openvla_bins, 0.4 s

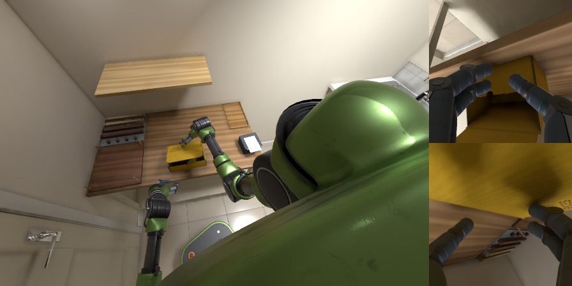R -178 -11 971, -64 49 59, -40 43 -81, 66, tips 0 -42 146, 12 41 147, -12 41 146. L -235 219 848, 22 -8 97, -91 -38 18, 20, tips 0 19 145, 12 -18 146, -12 -18 147. Base. Head -37 56. Camera 919, 0 -55 -83

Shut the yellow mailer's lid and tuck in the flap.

130 140 134 128 128 128 133 128 128 128 128 128 128 128 128 128 162 127 118 111 133 185 40 128 128 128 128 128 128 128 128 128 128 128 128 128 128
